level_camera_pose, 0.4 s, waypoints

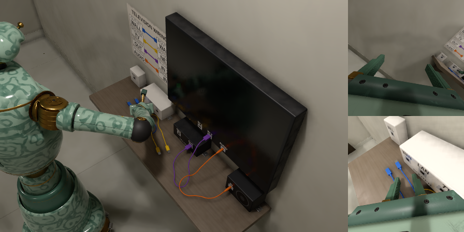R -176 1318 1220, -9 64 76, 99 0 12, 32. L -899 1371 1352, 65 7 76, 72 -38 -58, 110. Base. Camera 2169, -1 75 66, 100 1 0
R456830555491564576599500512032 L275843588565507576572462442110 B500500500

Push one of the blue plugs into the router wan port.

R457837555491564576599500512024
